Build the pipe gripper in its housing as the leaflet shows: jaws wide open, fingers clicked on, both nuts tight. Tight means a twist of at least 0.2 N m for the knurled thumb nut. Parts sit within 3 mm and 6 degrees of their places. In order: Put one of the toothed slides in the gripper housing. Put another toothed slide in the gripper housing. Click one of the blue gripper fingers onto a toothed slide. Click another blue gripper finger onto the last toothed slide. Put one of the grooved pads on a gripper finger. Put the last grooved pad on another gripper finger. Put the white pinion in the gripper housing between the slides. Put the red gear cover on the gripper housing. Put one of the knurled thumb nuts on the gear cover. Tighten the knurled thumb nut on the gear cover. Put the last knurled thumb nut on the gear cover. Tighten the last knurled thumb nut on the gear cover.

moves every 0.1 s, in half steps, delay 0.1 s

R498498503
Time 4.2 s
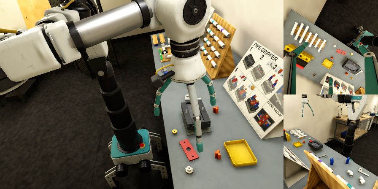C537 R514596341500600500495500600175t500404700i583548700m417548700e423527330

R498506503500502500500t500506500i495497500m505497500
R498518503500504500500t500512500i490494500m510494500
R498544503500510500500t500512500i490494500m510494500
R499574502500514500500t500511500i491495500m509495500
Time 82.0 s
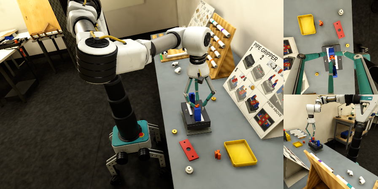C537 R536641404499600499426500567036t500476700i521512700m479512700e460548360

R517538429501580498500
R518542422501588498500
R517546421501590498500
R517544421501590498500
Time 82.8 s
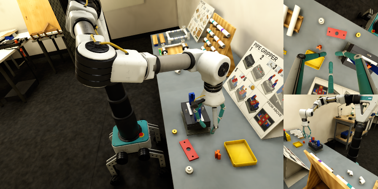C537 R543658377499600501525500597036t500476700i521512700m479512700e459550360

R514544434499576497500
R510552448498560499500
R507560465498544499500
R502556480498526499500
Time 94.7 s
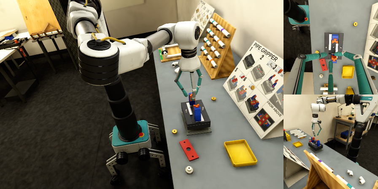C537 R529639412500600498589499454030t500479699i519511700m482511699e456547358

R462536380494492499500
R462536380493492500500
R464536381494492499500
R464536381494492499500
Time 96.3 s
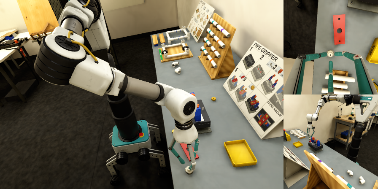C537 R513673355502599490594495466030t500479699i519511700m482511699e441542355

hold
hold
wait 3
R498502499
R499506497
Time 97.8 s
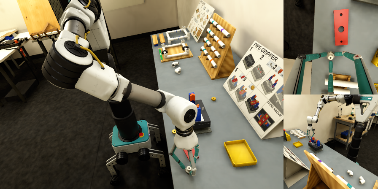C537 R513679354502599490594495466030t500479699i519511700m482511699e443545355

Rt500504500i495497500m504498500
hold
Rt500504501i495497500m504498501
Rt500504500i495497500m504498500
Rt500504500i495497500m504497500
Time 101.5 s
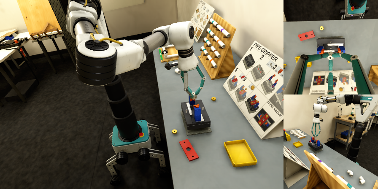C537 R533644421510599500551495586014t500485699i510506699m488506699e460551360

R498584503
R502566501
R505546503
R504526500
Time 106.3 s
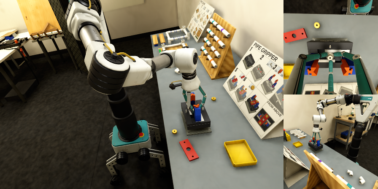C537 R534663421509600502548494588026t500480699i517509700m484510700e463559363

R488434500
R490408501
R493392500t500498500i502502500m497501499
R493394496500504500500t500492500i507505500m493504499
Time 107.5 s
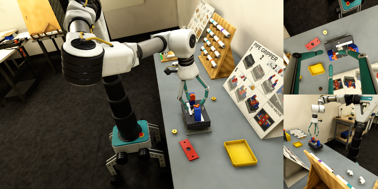C537 R529643403506600497582496557062t500463699i532519700m468519699e449544356

R470544375504590505500
R472544379504588505500
R473546389505582503500
R477556407503568502500
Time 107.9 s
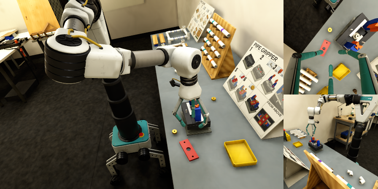C537 R524651382501600498600499509062t500463699i532519700m468519699e443540355

R481564426502554501500
R486574450502538501500
R491578469500524500500
R493582484500512500500
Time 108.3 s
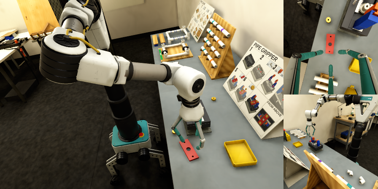C537 R521662370500600500597500478062t500463699i532519700m468519699e444542355

R496578495
R497566501
R498548503e522522506
R497528501
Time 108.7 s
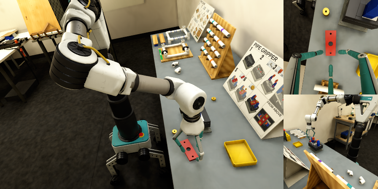C537 R520677368499600500597501474062t500463699i532519700m468519699e448548356

R499512502
hold
hold
hold
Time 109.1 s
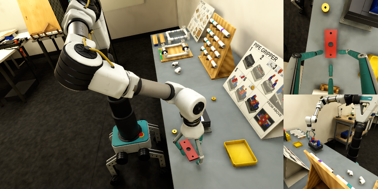C537 R521678368500600500597500474062t500463699i532519700m468519699e449548357

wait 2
R498500503
R498506503500502500500
R498516503
R496522502
R496522502
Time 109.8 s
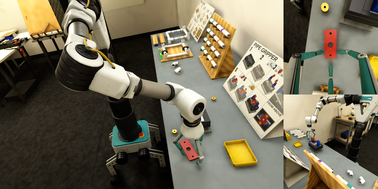C537 R521681368500600500596500474062t500463699i532519700m468519699e450550357

R497516501
R499508502
hold
R498504503
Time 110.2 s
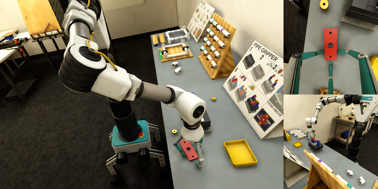C537 R521683368500600500596500473061t500463699i532518699m468518699e450551357

Rt500503500i498500500m502499500
Rt500508500i493497500m507497500
Rt500512500i490495500m510495500
Rt500512500i490495500m510495500
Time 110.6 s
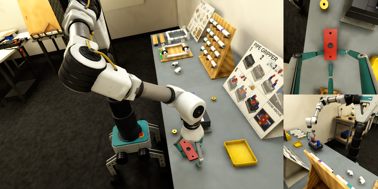C537 R521683369500600500596500473051t500469699i528516699m473516699e450551357

Rt500502500i501500500m509494500
Rt500503499i496497499m501499500
Rt500508498i489492497m506497498
R497504501t500514497i482489496m511494496
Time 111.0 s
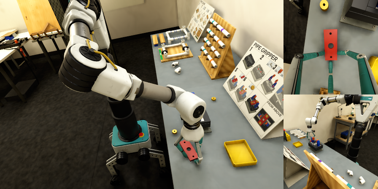C537 R521683369500600500596500474043t500470699i527516699m480511698e450551357

Rt500514496i482488495
Rt500516496i483487495m509495497
Ri484486495
Rt500515497
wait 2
R497490501i485485496
R497474501
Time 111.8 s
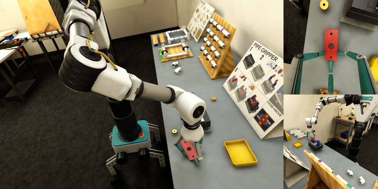C537 R521683369500600501596500474038t500472699i524517699m485509697e450551357

R497440501i485484495
R500408504
R500384507500496500500i484483494
R506376517500488500500
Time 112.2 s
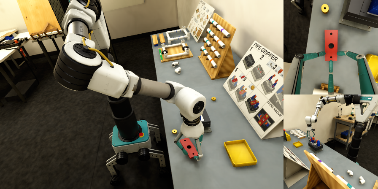C537 R521673368500600500596500474038t500472699i525517699m486509697e446545356

R514382534502474501500
R525396555503462502500
R536418575507446504500i485482494m507496498
R546436590507436504500
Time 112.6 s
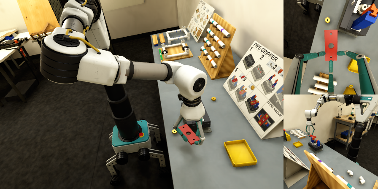C537 R525653376500600501600501493038t500472699i526516699m486509697e444541355

R552448604508426507500
R556450613508420507500
R560452618507416509500e591538527
R559452619505416508500
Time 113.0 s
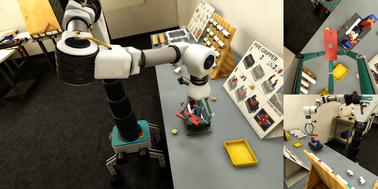C537 R532646392495600504595503532038t500472699i526516699m486509697e455547358

R558452617504418509500m505496498
R554454612504420509500
R546462598502430508500
R538474581501444505500
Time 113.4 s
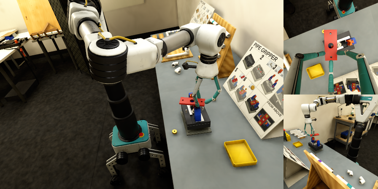C537 R542638411488599503569506572038t500472699i526516699m486509697e473552366

R528500559500460504500
R519528539501472503500m504497499
R508558521
R501576510
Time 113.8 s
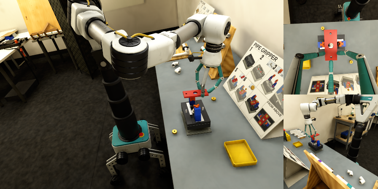C537 R547639420485599500550507586038t500472699i526516699m486509697e481556371

R497582505
R496576502
R493562503
R489544503
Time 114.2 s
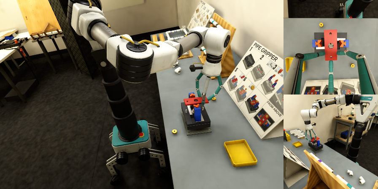C537 R547653421485599500548507587038t500472699i526516699m486509697e482562373

R490524501
R492510502
hold
Rm503497499
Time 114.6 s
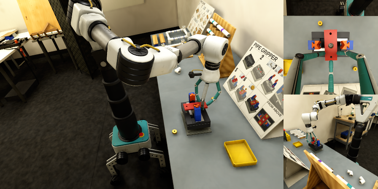C537 R546658421485599500549507587038t500472699i526516699m486509697e481563373

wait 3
R497498501
R497500501501502503500
R496504500501504505500
R496504500501504505500i484482494m502498500
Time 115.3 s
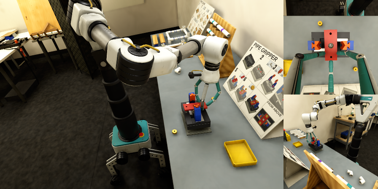C537 R546658421484599501549507587038t500472699i526516699m486509697e481563373

R496508500
R497508501
R497510501
R499508502
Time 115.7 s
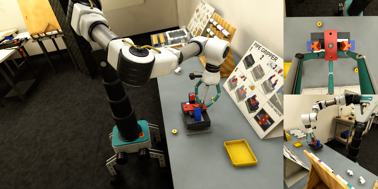C537 R545660421483598501550508586038t500472699i526516699m485509697e482564374

hold
hold
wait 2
R496502502
R496506502
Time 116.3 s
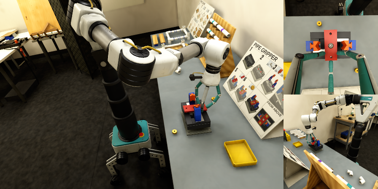C537 R545661421483598501550508586038t500472699i526516699m485509697e482564374

R496514502
R499518502
R499518502
R499514502
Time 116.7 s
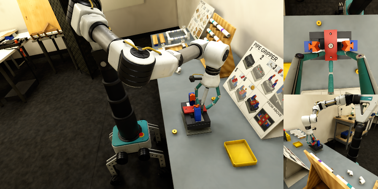C537 R545664420483598501550508586038t500472699i526516699m485509697e482566375

hold
Rt501511498i487487496m502499500
Rt500504499i496496499m501500500
Rt500499500i501500500m499500500
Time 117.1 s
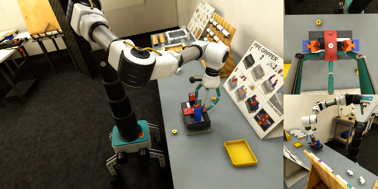C537 R545665421483598501550508586039t500471699i527516699m485509698e482566375

Rt500499500i501501500m499501500
Rt500498500i502501500m498501500
Rt500498500m498501500
Rt500497501i502501501m497501500
R497504501t500490501i508505501m488507501
R499504502t500487501i510506501m486508501
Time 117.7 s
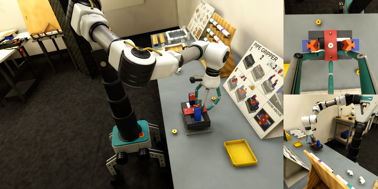C537 R546665421483598501550508586047t500468699i529517699m480512698e482566375

R502502501t500487501i511506501m488507502
R503500502t500498500i509506501m494503501e503496502
R503498502t500503500i504503500e505496503
R503498502t500504500i498499500m499501500e504492500
